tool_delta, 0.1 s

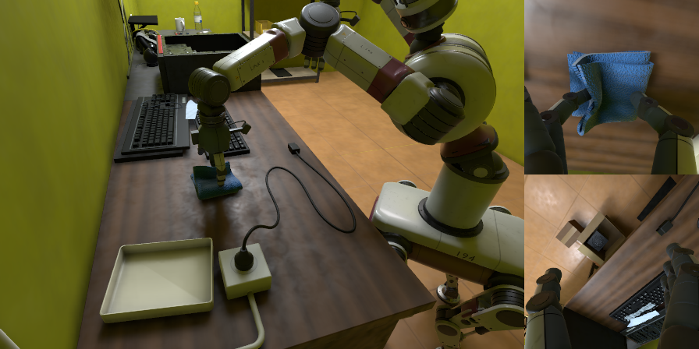R 196 248 985, 0 100 0, -47 0 -88, 126, tips 0 -75 145, 23 74 147, 0 74 147, -23 74 147. L -110 460 642, 0 100 0, 36 0 -93, 47, tips 0 33 145, 23 -102 129, 0 -32 147, -23 -103 129. Camera 504, 1 58 81, 100 -2 0

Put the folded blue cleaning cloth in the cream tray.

R500500500 L500500498500500500499t500500500i500499500m500500500r500500500
